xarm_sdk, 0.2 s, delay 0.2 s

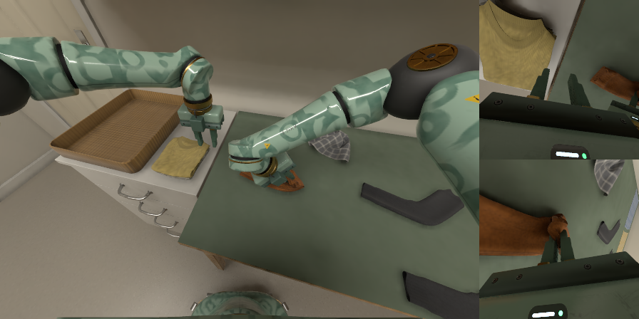R 472 -153 834, 19 -67 -72, 20 -69 69, 7. L 560 102 900, -1 -1 -100, -16 -99 1, 35. Base. Head 0 50. Camera 194 0 1253, 64 0 -77, 0 -100 0
right.set_servo_cartesian([471.7, -152.7, 834.0, 136.2, 0.2, 15.7])
right.set_gripper_position(53)
left.set_servo_cartesian([560.4, 101.8, 900.3, 179.5, 0.7, -9.0])
left.set_gripper_position(274)
base.move(0.0, 0.0, 0.0)
head.move(0.0, 50.1)

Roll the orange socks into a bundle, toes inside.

right.set_servo_cartesian([470.5, -149.6, 828.6, 134.5, 0.5, 14.9])
right.set_gripper_position(61)
left.set_servo_cartesian([560.4, 101.5, 900.2, 179.6, 0.7, -9.1])
